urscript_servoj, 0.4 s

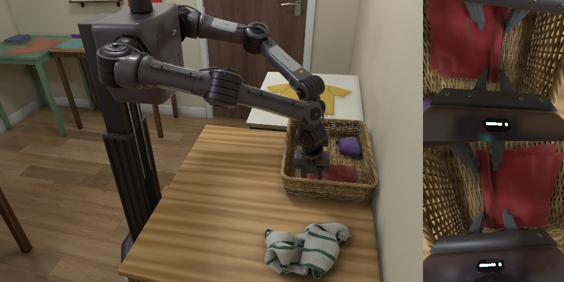R joints 81 -1 -124 40 -50 21 51, 618 -29 34, 6 16 -99, 100 2 6, 40. L joints 79 9 -112 48 -56 12 46, 610 69 37, 6 -16 -99, -100 -3 -5, 26. Torso joints 760. Base. Camera 621 -1000 820, -29 79 -54, 95 30 -8
servoj([1.4091, -0.0194, -2.1575, 0.6999, -0.8725, 0.3703, 0.8926]) # right
rq_move(162) # right
servoj([1.3832, 0.1536, -1.9635, 0.8354, -0.9702, 0.2064, 0.8004]) # left
rq_move(196) # left
set_torso([0.760])
set_base([0.000, 0.000, 0.0000])

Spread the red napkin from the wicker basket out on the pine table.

servoj([1.4648, 0.0091, -2.0713, 0.8159, -0.8989, 0.3268, 0.9358]) # right
servoj([1.4562, 0.2712, -1.9472, 0.9455, -1.0303, 0.2070, 0.7686]) # left
rq_move(179) # left
set_base([0.000, 0.000, 0.0005])
